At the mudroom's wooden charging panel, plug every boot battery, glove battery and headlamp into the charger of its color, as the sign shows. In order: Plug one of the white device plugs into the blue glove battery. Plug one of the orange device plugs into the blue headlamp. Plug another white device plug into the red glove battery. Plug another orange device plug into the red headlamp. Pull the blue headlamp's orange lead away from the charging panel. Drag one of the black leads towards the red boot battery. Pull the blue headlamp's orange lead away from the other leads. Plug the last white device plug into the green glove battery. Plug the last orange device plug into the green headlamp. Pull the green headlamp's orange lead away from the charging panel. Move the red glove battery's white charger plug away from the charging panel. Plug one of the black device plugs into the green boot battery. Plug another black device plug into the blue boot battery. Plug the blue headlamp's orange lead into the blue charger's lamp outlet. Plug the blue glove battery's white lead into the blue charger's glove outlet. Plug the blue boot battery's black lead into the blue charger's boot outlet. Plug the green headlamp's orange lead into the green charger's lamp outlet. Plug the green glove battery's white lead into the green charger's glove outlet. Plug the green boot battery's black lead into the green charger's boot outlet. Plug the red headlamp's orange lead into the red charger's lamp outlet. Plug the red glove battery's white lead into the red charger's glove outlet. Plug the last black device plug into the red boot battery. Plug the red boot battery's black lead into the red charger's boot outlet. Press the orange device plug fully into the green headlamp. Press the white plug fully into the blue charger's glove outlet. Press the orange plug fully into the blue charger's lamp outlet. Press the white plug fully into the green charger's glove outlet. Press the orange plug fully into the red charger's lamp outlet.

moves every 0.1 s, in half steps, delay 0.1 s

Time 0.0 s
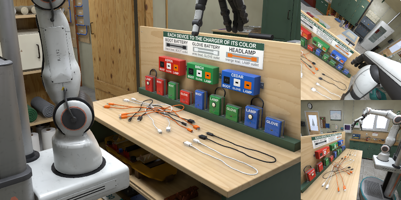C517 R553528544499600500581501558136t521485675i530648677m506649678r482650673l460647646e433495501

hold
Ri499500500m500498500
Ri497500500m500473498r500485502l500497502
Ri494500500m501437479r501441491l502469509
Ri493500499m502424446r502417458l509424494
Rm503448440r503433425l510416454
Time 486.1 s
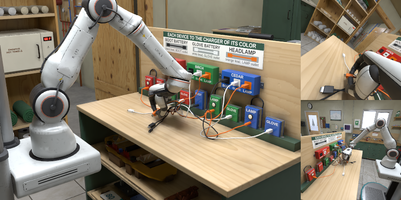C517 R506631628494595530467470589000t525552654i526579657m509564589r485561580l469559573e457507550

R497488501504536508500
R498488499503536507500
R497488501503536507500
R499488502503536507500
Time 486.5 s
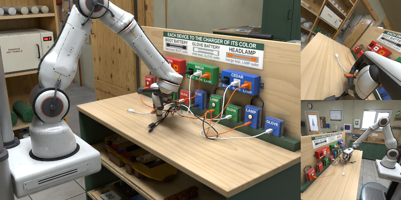C517 R506628629497594533495466594000t525552654i526579657m509564589r485561580l469559573e451503547

R499488502502534508500
R498488503502534508500
R498488503502534508500
R498486503502536508500
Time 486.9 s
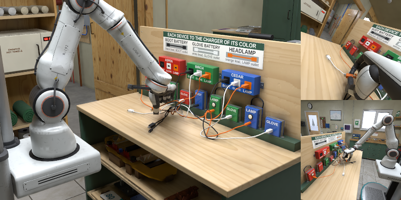C517 R506626630499594535521466592000t524552654i526579657m509564589r485561580l469559573e443500545

R498486503502536508500
R498486503501534510500
R497486505501534510500
R498486506501534510500
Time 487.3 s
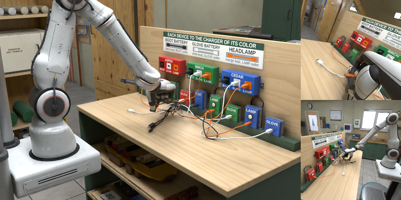C517 R506623631501593536547468582000t524552654i526579657m509564589r485561580l469559573e435497543

R498486506501534513500
R498486506501534513500
R498486506503534514500
R498488506502532516500
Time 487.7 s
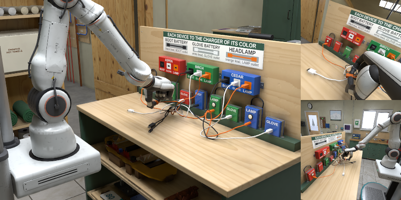C517 R505621633500593536570474567000t524552654i526579657m509564589r485561580l469559573e429496541

R498488506503532517500
R498486506503532517500
R498486506502530518500
R498486506504528519500
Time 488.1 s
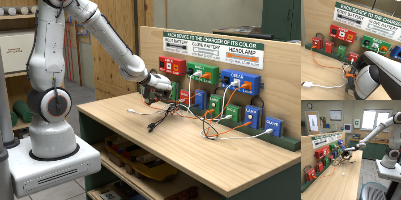C517 R505618635497592539586483547000t524552654i526579657m509564589r485561580l469559573e425495540

R499488504504528522500
R501488506504528522500
R501488506504528522500
R499488504504528522500
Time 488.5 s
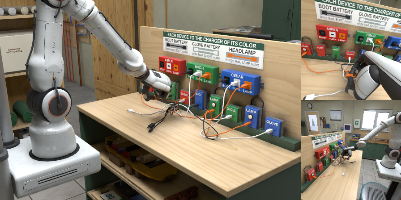C517 R504617637490589544596498527000t524552654i526579657m509564589r485561580l469559573e424495539

R501486506505528525500
R499488504507526526500
R498490506508524527500
R499490504508526527500
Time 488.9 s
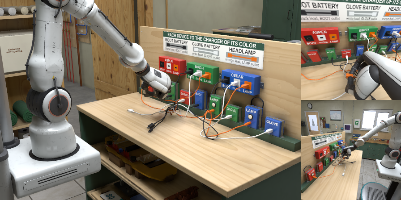C517 R504614639483584551598516507000t524552654i526579657m509564589r485561580l469559573e424495540

R501490506507526526500
R499490504507524529500
R499490504507522529500
R499490504509522530500
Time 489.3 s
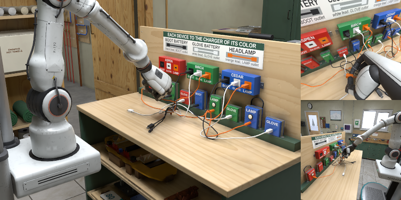C517 R503612641476577560593537490000t524552654i526579657m509564589r485561580l469559573e425495541

R499490504510522528500
R499490504510522528500
R498490503510522531500
R498492503510520531500
